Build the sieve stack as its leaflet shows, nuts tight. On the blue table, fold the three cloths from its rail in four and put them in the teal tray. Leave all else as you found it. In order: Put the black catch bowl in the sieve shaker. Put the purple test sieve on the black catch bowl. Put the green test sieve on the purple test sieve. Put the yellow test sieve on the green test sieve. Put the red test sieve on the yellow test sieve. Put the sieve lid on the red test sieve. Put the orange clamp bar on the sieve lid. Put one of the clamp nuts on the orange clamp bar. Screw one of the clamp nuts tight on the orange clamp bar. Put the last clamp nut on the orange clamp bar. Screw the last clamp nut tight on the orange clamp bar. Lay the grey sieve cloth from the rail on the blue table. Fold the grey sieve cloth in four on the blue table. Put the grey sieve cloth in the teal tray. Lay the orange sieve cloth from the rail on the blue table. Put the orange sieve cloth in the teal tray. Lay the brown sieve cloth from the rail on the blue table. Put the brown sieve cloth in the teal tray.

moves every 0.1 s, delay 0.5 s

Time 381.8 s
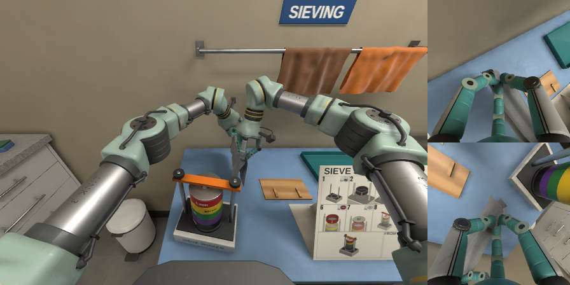C537 R529598360487598482401487498003t500487643i506500648m491499647e583545317 L528597405545580541589454493000t500511645i505497643m494496644e463551321 E500536

R498499499
Li489507493
hold
L498498497
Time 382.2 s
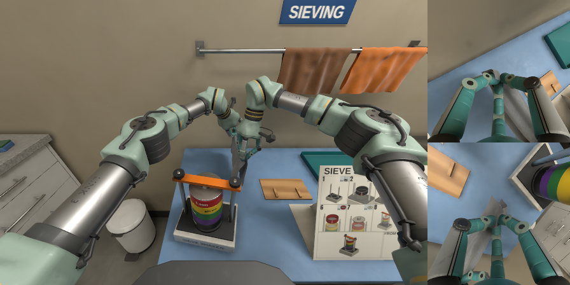C537 R529598360487598482401486498003t500487643i506500648m491499647e583545317 L528598405544580541589454493000t500511645i505497643m494496644e463551321 E500536

hold
hold
hold
hold
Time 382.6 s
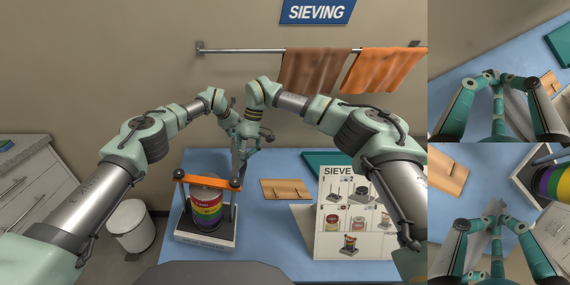C537 R529598361487598482401487498003t500487643i506500648m491499647e582545317 L527597405544580541589454493000t500511645i505497644m494496644e462551321 E500536

hold
hold
hold
hold
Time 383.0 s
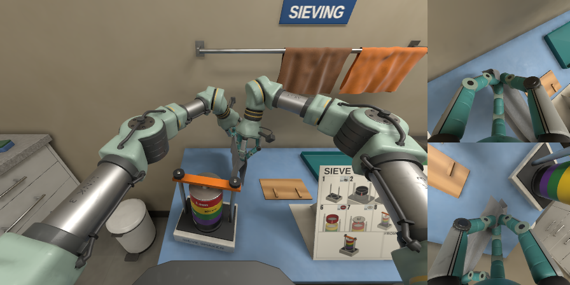C537 R529598361487598482401487498003t500487643i506500648m491499647e582545317 L527597405544580541589454493000t500511645i505497644m494496644e462551321 E500536

Re496493500
Re495485499
Re493479499
Re493480498
hold
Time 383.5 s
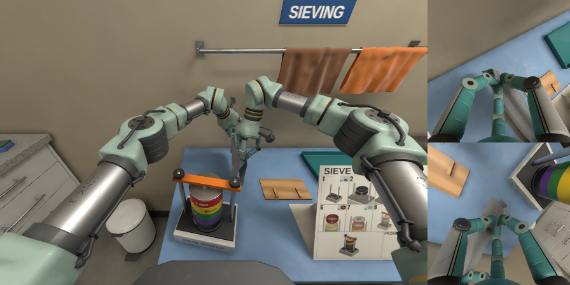C537 R529598361487598482401486498003t500487643i506500648m491499647e582545317 L527597405544580541589454493000t500511645i505497644m494496644e462551321 E500536

hold
hold
L498499497
R498501499 L497501497
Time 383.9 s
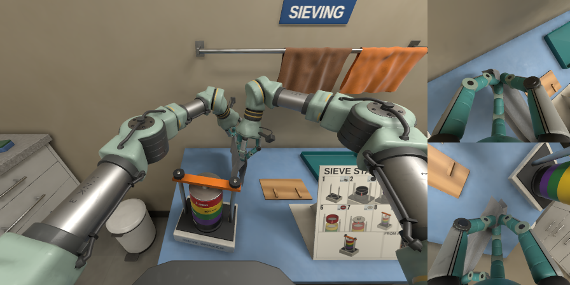C537 R529598361487598482401487498003t500487643i506500648m491499647e582539316 L527597405544580541589454493000t500511645i505497644m494496644e462551321 E500536

R496504498 L496504496
R494508498 L494509496
R492511497 L492512497500500500500
R490515497 L490516497
R488518497 L488518497
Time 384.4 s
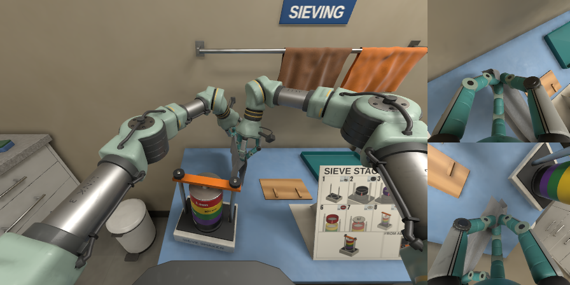C537 R529598361487598482401486498003t500487643i506500648m491499647e581537316 L527598405544580541589454493000t500511645i505497644m494496644e462551321 E500536

R487519497 L487519496
R487519497 L486519497
R486518497 L486518497
R486518498 L485518497
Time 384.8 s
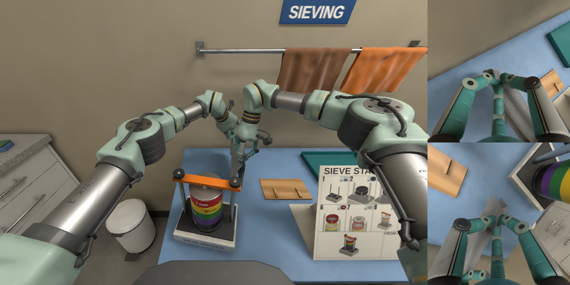C537 R527602360487598482401487498003t500487643i506500648m491499647e580540317 L525602405544580541589454493000t500511645i505497644m494496644e459553322 E500536

R485517498 L485517497
R485518498 L484517497
R484517498 L484517497
R484518498 L483518496
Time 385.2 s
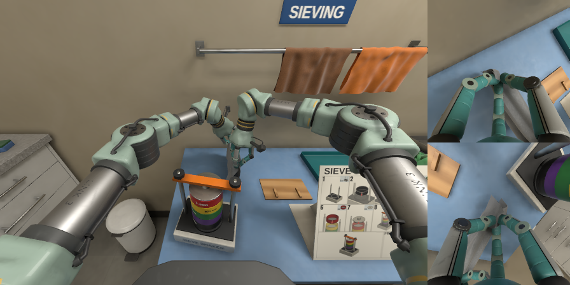C537 R522609360487598482401487498003t500487643i506500648m491499647e578544318 L521609404544580541589454493000t500511645i505497644m494496644e454557322 E500536

R483517498500500501500 L482517497
R482517497 L482516497
R482516497 L482516497
R482516498 L483516497
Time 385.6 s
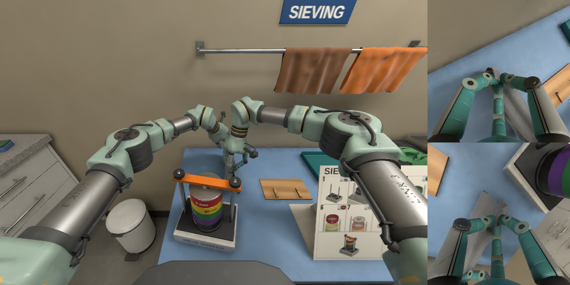C537 R517616360487598482401487498003t500487643i506500648m491499647e574549320 L516616404544580541589454493000t500511645i505497644m494496644e449561322 E500536

R483516498 L482516497
R483515498 L482515497
R483515498 L482514498
R483514498 L483513498
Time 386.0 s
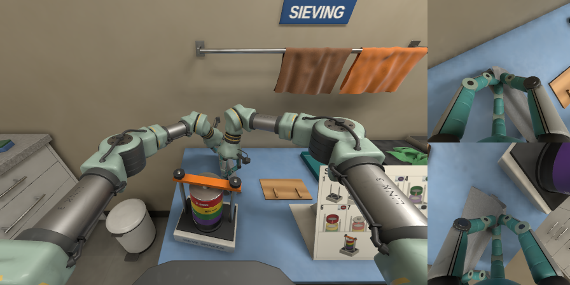C537 R511622360487597482401486498003t500487643i506500648m491499647e569553321 L510622404544580541589454493000t500511645i505497644m494496644e443565322 E500536

R484513498 L484513497
R484513497 L484512497
R485511498 L485511497
R485510498 L485510497
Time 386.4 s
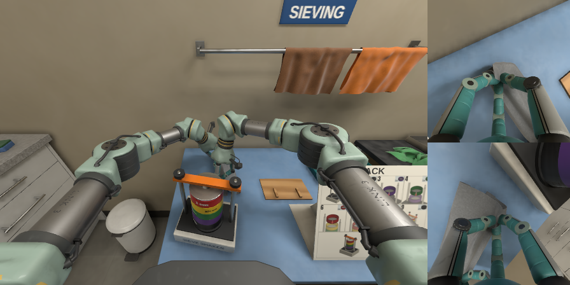C537 R505628360486597482401486498003t500487643i506500648m491499647e564557322 L504628404544580541589454493000t500511645i505497644m494496644e439568321 E500536

R486509498 L486509497
R487509497 L487508498
R488508497 L487507498
R489507498 L488506498
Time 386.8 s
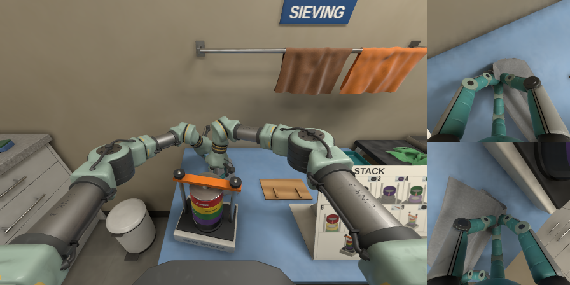C537 R500633359487597482401486498003t500487643i506500648m491499647e558561322 L498633403544580541589454493000t500511645i505497644m494496644e435571320 E500536

R489506498 L489506497
R490506498 L490506497
R490505497 L489505497
R491505498 L490504498
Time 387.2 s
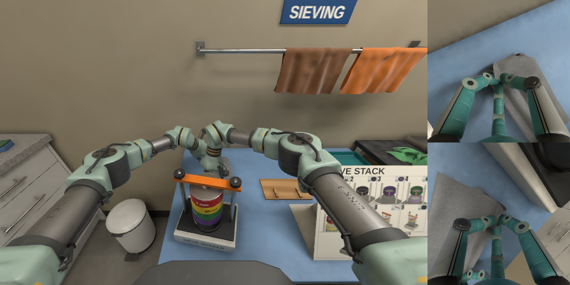C537 R495636359487597482401486498003t500487643i506500648m491499647e553563322 L494636403545580541589454493000t500511645i505497644m494496644e432574320 E500536

R491504498 L490503498
R491504498 L492503498
R493502497 L493502498
R495502498 L494502498
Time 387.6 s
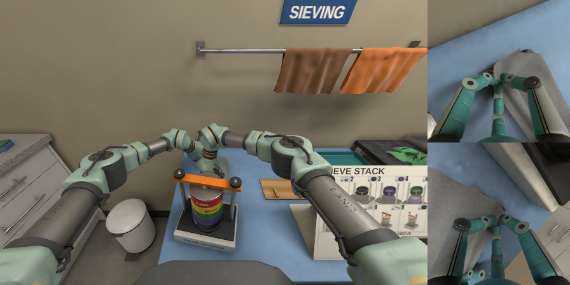C537 R491639359487597482401486498003t500487643i506500648m491499647e549566322 L490639403545580540589454493000t500511645i505497644m494496644e429575319 E500536

R496500498 L495501498
R497500498
L498498498
L500498498
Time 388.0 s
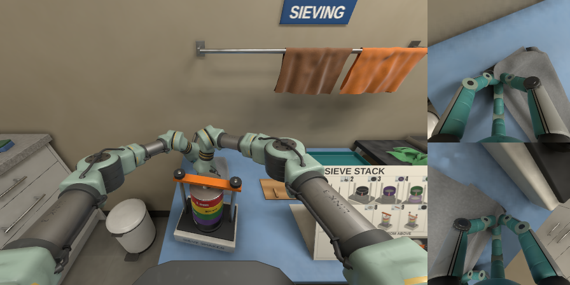C537 R488641359487597482401486498003t500487643i506500648m491499647e545567321 L487641403545580540589454493000t500511645i505497644m494496644e428576318 E500536

R501499498
hold
hold
hold
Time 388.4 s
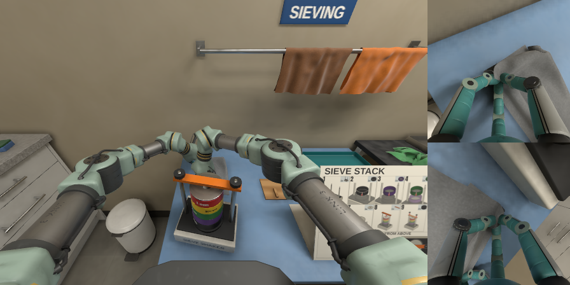C537 R486641359487597482401486498003t500487643i506500648m491499647e544567321 L485641403545580541589454493000t500511645i505497644m494496644e427577318 E500536

hold
L502498498
R503498497 L503498498
hold
hold
R501499498
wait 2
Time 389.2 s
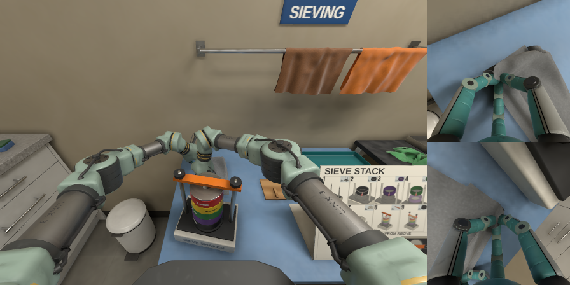C537 R486641359487597482401486498003t500487643i506500648m491499647e544567321 L485641403545580540589454493000t500511645i505497644m494496644e427577318 E500536

R503494498 L502492498
R504488498500501500500 L504487498
R507480498 L506479498
R508474497 L508474498
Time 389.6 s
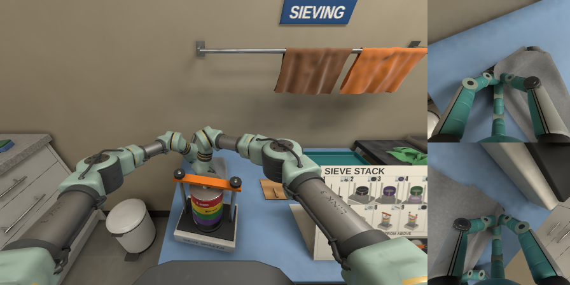C537 R487641359486597482401486498003t500487643i506500648m491499647e544567321 L485641403545580541589454493000t500511645i505497644m494496644e427577318 E500536

R512468498499500500500 L511467498
R515463498 L515463498
R518462498 L518461498501500500500
R519463497 L519462497
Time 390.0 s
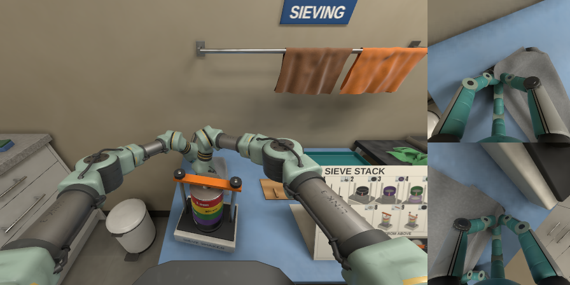C537 R487639359486597482401486498003t500487643i506500648m491499647e546565321 L486639403545580541589454493000t500511645i505497644m494496644e427575318 E500536

R520465497 L520464498
R521467498 L521467498
R523471498 L523471498501500500500
R524475498 L523474498
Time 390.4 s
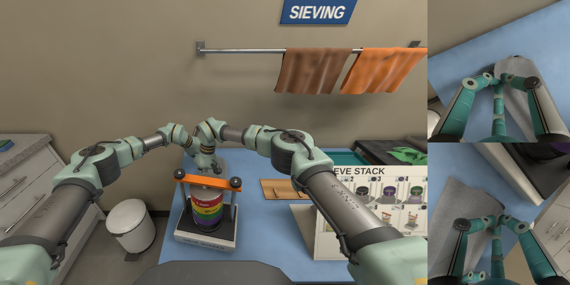C537 R491629359486597482401486499003t500487643i506500648m491499647e552558322 L490629403545580541589454493000t500511645i505497644m494496644e427568320 E500536

R525478498 L524477498
R525481498 L525480498501500499500
R526484498500500499500 L526484498
R527486498 L527486498502500499500
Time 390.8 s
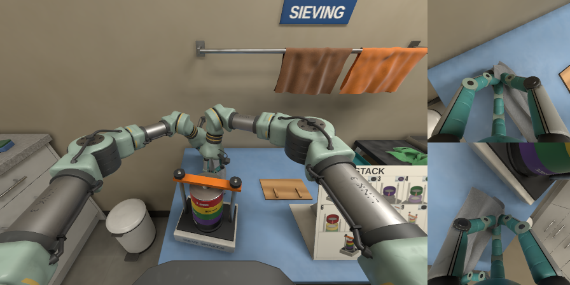C537 R498617359486597482401486499003t500487643i506500648m491499647e559550322 L497617403545579541589454493000t500511645i505497644m494496644e431561321 E500536

R529488499 L528488498t500490495
R531488499500500499500 L530488498
R533490499 L533489498502500499500
R534490499501499498500 L535490499
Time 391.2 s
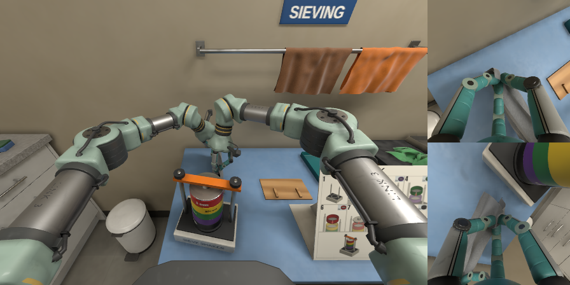C537 R506610359486597482401486499003t500487643i506500648m491499647e567545321 L505609403545579542588454492000t500511645i505497644m494496644e437557322 E500536

R536491499 L536492499502499499500
R536493499501500498500 L537493499502499499500
R534494500 L533494499
R529496500 L529495499502500499500
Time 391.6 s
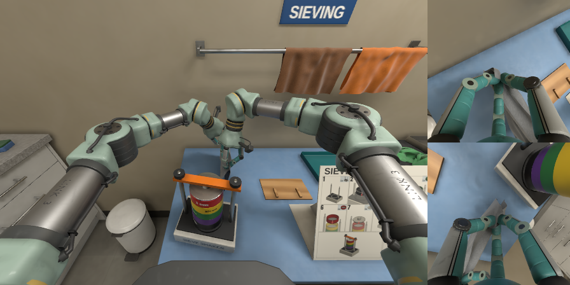C537 R516606359487598482401487499003t500487643i506500648m491499647e575542319 L515606403545578543588453492000t500511645i505497644m494496644e445555322 E500536

R523497500501500499500 L522497499
R517498499 L516498498
R510498498 L509498498
L503498497501500500500
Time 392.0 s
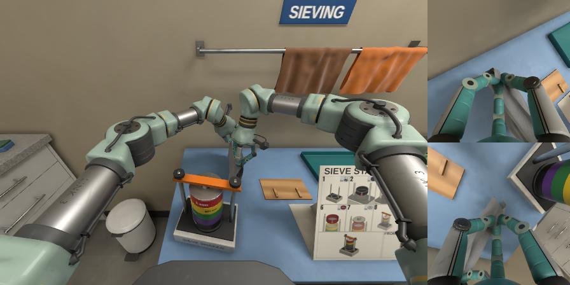C537 R529603359489598483401489498003t500487643i506500648m491499647e583540316 L527603404546577545588453491000t500511645i505497644m494496644e457555322 E500536

hold
hold
hold
R499499499
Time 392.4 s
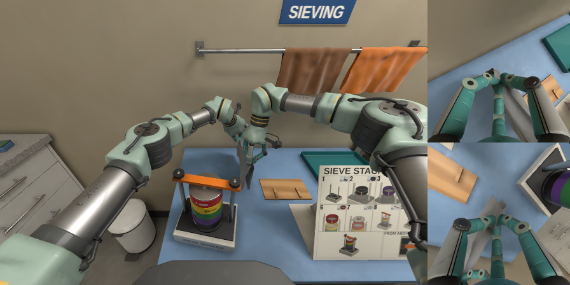C537 R537603359490598484401489498003t500487643i506500648m491499647e588539314 L535603404546576546587452491000t500511645i505497644m494496644e465555320 E500536

hold
L497498497
hold
L496498497
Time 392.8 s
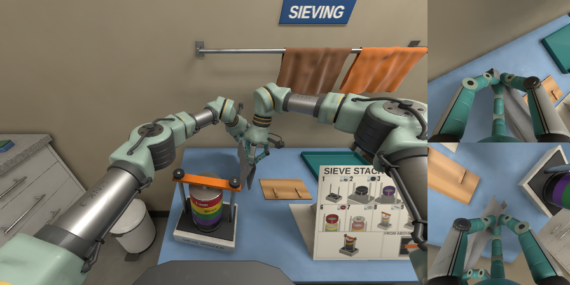C537 R538603359490598484401490498003t500487643i506500648m491499647e588539314 L536603404546576546587452490000t500511645i505497644m494496644e466555320 E500536

hold
hold
hold
hold
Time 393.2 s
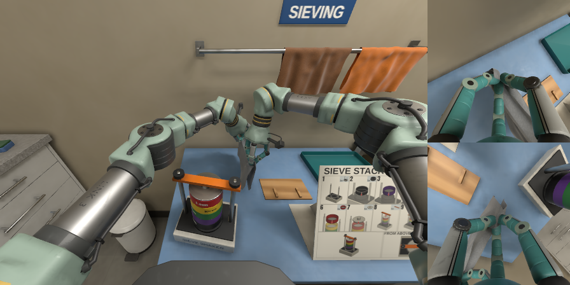C537 R538603359490598484401490498003t500487643i506500648m491499647e588539314 L536603404546576546587452490000t500511645i505497644m494496644e465555321 E500536

R497501498500499500500 L497502498
R496505498 L495505497500499499500
R493509498 L493510497
R491512499500500501500 L491512497
R488514498 L488515497500500500500
R486515498499500502500 L486515497
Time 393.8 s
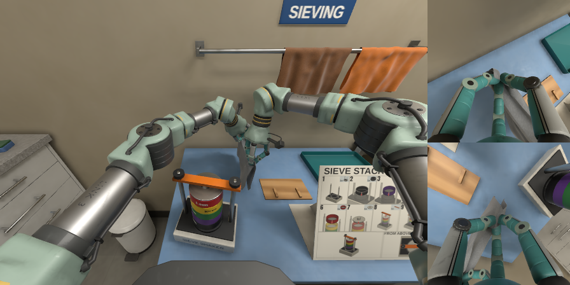C537 R537603359490598484401490498003t500487643i506500648m491499647e588539314 L536603404546576546587452490000t500511645i505497644m494496644e465555321 E500536

R483514498 L483513497
R482511498499501502500 L481510497499500501500
R480508498500501502500 L479508497
R479507498500500502500 L478507497
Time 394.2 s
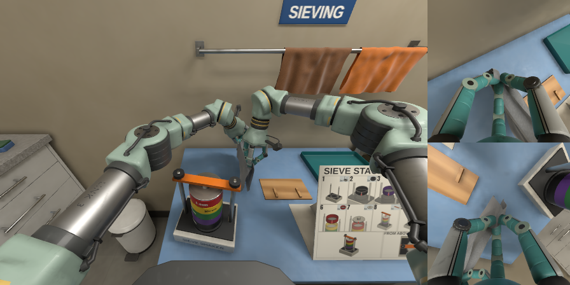C537 R535606359490598484401489497003t500487643i506500648m491499647e587542315 L534606404546575546587452491000t500511645i505497644m494496644e461558321 E500536

R478506498499500502500 L477506497
R478506498499500502500 L477506497499500500500
R477506497499500502500 L476506497
R476507497500500503500m521494488 L476506497
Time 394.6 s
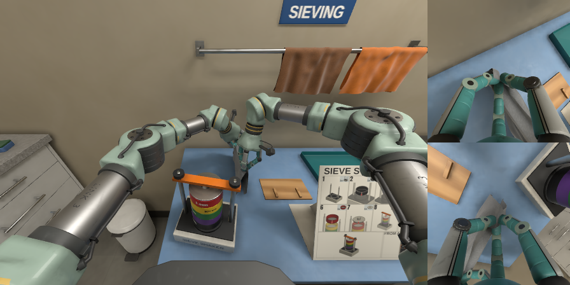C537 R530611359488598483401487498003t500487643i506500648m491499647e584546317 L528611404546576546587452491000t500511645i505497644m494496644e456560322 E500536

R475507497500500503500 L474506497499501501500
R474507497499501503500 L474506497
R474507497 L474507497
R474508498499500502500 L474507497499500500500
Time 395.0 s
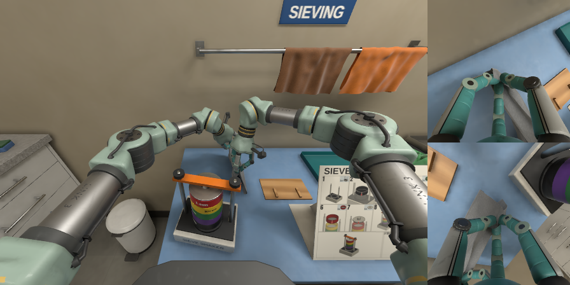C537 R523614359485597482401484498003t500487643i506500648m491499647e579548319 L521614404546577545588453492000t500511645i505497644m494496644e448561322 E500536

R474509498499500503500 L473509497
R474511497499500503500 L474510497499500500500
R474512497499500503500 L474512497499500501500
R475513497500500503500 L474512497
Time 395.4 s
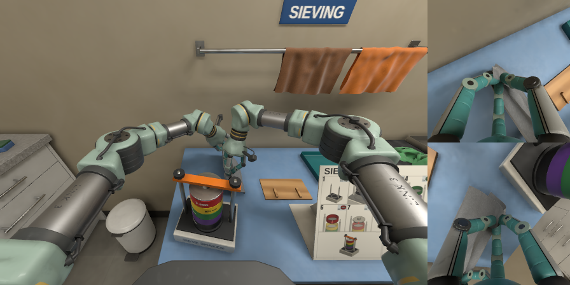C537 R514617359482596481402481498003t500487643i506500648m492499647e573552320 L512617403545578544588453492000t500511645i505497644m494496644e441562322 E500536

R476514497 L475513497499500501500
R477514497500501502500 L476514498
R479515498499501502500 L479514498499500500500
R480515498499500502500 L480515498
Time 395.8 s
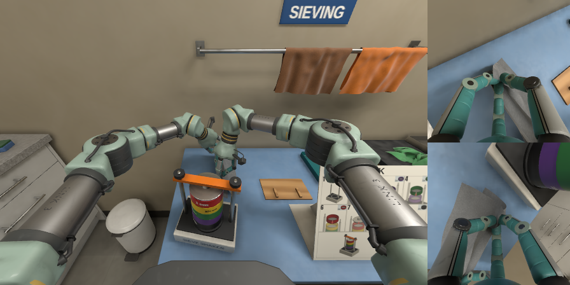C537 R505621358479596480402478499003t500487643i506500648m492499647e567555321 L504621403545578543588453492000t500511645i505497644m494496644e434564321 E500536

R482515498500500502500 L482515498
R483516497500500502500 L483516497499500501500
R485516498 L483515498
R485515497 L485514498
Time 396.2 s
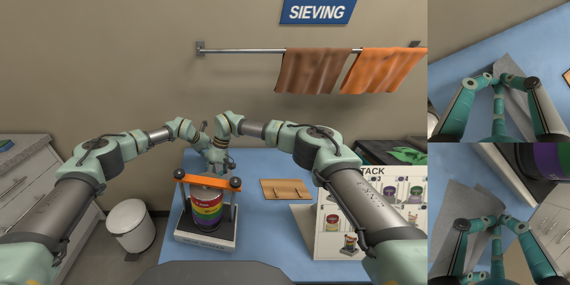C537 R497626358477595479403476499003t500487643i506500648m492499647e561560322 L495626403545579542588454493000t500511645i505497644m494496644e428567320 E500536

R485514498 L485514498
R485513497 L485513497
R486513498 L485512497
R487511497 L487511497
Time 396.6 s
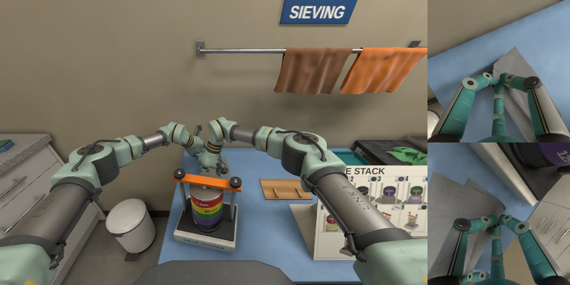C537 R490632358474594479404474500003t500487643i506500648m492499647e555565322 L488632402545580541589454493000t500511645i505497644m494496644e425571319 E500536

R489508498 L489508498
R491506497 L491505498
R494504498 L493503498
R496502498 L496502498
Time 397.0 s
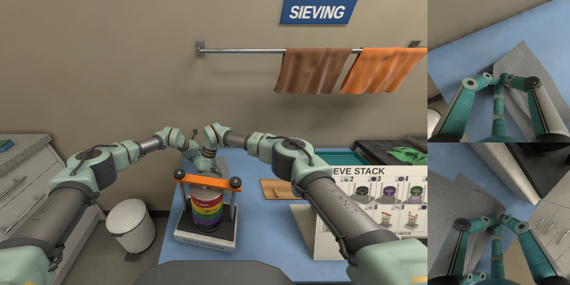C537 R485637358474594478404473500003t500487643i506500648m492499647e549568321 L483637402544580541589454493000t500511645i505497644m494496644e423574317 E500536

R498500498 L498501498
R500499498
hold
hold
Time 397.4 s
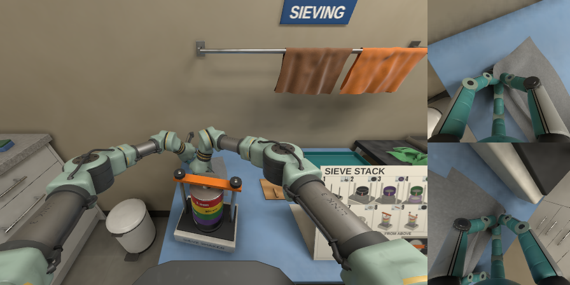C537 R481641358474594478404473500003t500487643i506500648m492499647e544570320 L479640402544580541589454493000t500511645i505497644m494496644e421576317 E500536

hold
hold
L502498498
L503497499
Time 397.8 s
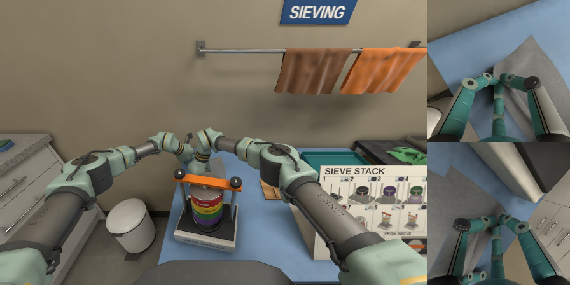C537 R479641358474594478404473500003t500487643i506500648m492499647e543571320 L478641402544580541589454493000t500511645i505497644m494496644e421576316 E500536

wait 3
L500498498501501500500
R500498498500501500500t500505498i479491487m519494489 L500497498
R499497498t500504499i485495490m514497492 L499496498501501501500t500493497i493504496m507504496
Rt500500502i498502496m503504497 L499495498t500500499i502499500m498499500
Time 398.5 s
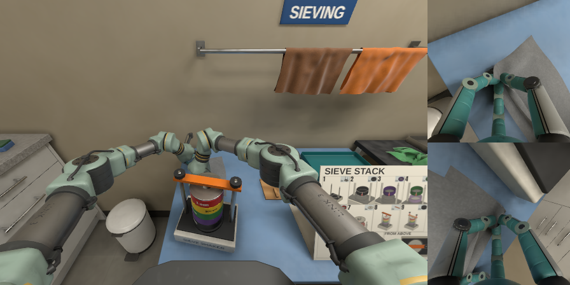C537 R479641358474594478404473500003t500487643i506500648m492499647e543571320 L478641402544580541589454493000t500511645i505497644m494496644e421576317 E500536

R499496497t500497503i507507498m495509499 L499495498t500505501i508495502m492496502
R499496497t500497503i507507499 L499495498500500500500t500506502i509495503m491495503
R499496498500500501500t500493501i512508499m490509500 L499495498t500509502i511494503m490494503
R499496498t500497500i506504500m495504501 L499494498t500505500i506497501m494497501
R499495498500500502500t500494500i507504500m493504501 L499494497t500506500i506497500m494497500
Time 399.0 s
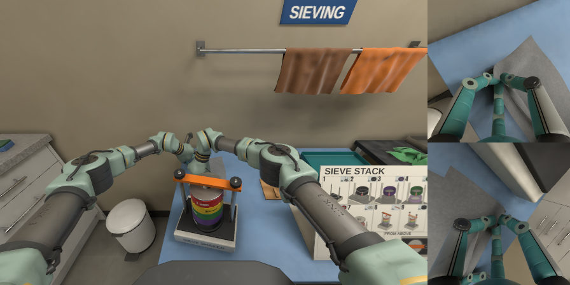C537 R479641358474594479404474500003t500487644i506501648m491500647e543570320 L478641402544580541589455492001t500511645i506497644m494496644e421576317 E500536

R499495498500501503500 L499494497t500502500i503499500m497498500
R500494498500501503500t500494500i505503500m495502500 L499493498t500505500i505497500m495497500
R501494498500501503500 L499493498m497498500
R501492498t500496500i504502501m496502500 L500491498t500505500i504497500m496498500
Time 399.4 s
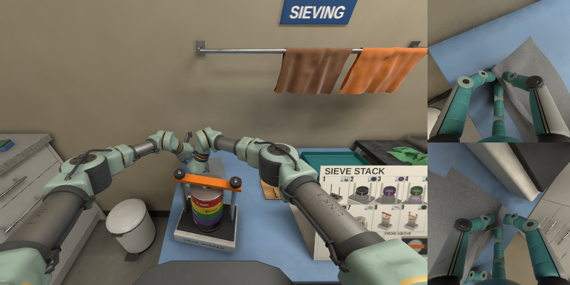C537 R478640358474594479404473501020t500482647i515509646m485509646e543570320 L477640402544580541589455492021t500519647i516491647m484491647e420575316 E500536

R501490498t500496500i504502500m496502500 L500490498i503498500m497498500
R501488498 L501488498t500503500i503499500m497498500
R502486498500499499500t500497500m498502500 L502487498t500503500i503499500m497498500
R503484498 L502485498t500502500i502499500m498499500
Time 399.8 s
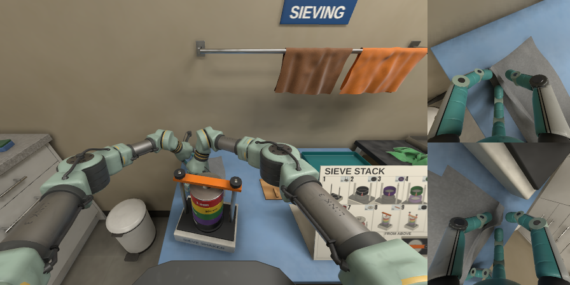C537 R478639357471593479405470501032t500476647i521512646m479512647e544570321 L477638402544580541589455492032t500524647i521488647m479488647e419574316 E500536

R503482498500499498500i501501500m499501500 L503483498
R503483498500500498500 L502483498
R502484498500500498500 L503485498
R502487498500500498500 L502488498
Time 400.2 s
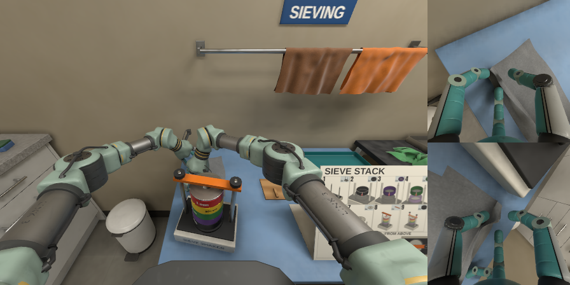C537 R478636358470593479405469502041t500471647i525514646m475514647e545568321 L477635402544580541589455492040t500528647i524486647m476486647e418572316 E500536

R502489498 L502490498
R502493498500500499500
hold
hold
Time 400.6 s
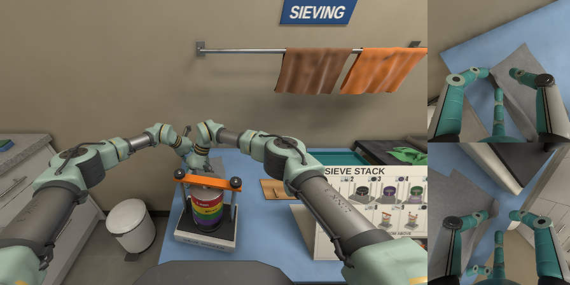C537 R478631358472594478404471501044t500470647i526515646m474515647e545564321 L477630402544580541589455492043t500530647i526485647m474485647e417569317 E500536

hold
R505497498501498500500 L501497497499500501500t500502500i502499500m498499500
R508494498502495500500 L500495494t500504500i503498500m497498500
R514491499503492500500 L499492492498501502500t500504500i504498500m496498500
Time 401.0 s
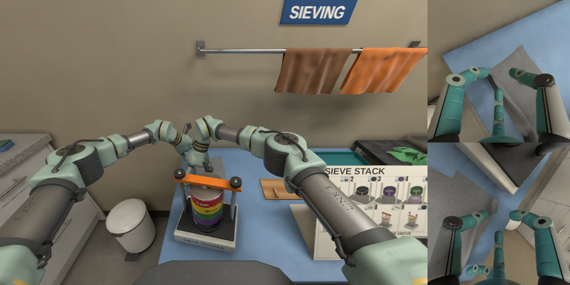C537 R479628358474594478404473501044t500470647i526515646m474515647e545562321 L477627402544580541589455492043t500530647i526485647m474485647e417568317 E500536

R517489499504490500500i501500500m499500500 L498491489497501502500t500503500i503498500
R519488499504489500500 L498490489496501503500t500504500i504498500m496498500
R519488499504489500500 L498491488496500503500i503498500m497498500
R519488499504489499500 L499492488496500503500t500505500i504497500m496497500
R519488499504489499500 L499492488496500503500t500503500i503498500m497498500
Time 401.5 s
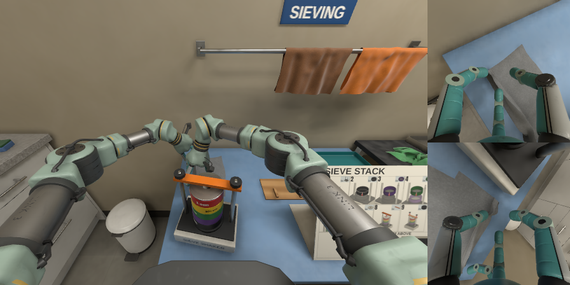C537 R480627357474594479404473497044t500470647i526515646m474515647e547561322 L477627401544580540589455492048t500532647i528484647m472484647e417567317 E500536

R519488498504488499500 L501492489496501503500t500505500i505497500m495497500
R519488499504488500500t500499500 L502494489496501503500i503498500m497498500
R519488499504488500500 L504495489496501503500t500506500i505497500m495497500
R519489500504489500500 L506496488496501503500t500503500i503498500m497498500
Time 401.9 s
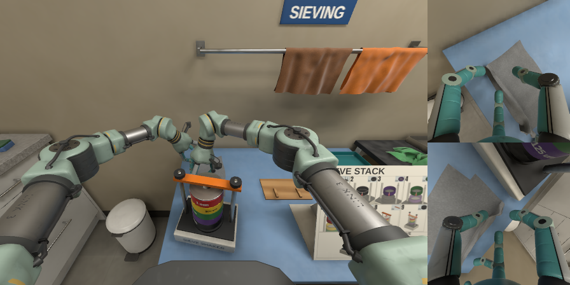C537 R486623358477595480405474484045t500470647i526515646m474515647e552557322 L476625398542584536590458493058t500537647i532482647m468482647e415563317 E500536

R519489500505489500500 L507497488496501503500t500506500i505497500m495497500
R520490500505489500500 L507498488496501503500t500503500i503498500m497498500
R520490500504488500500 L508499488496500503500t500506500i505497500m495497500
R520491501504488499500 L508499488496500503500t500503500
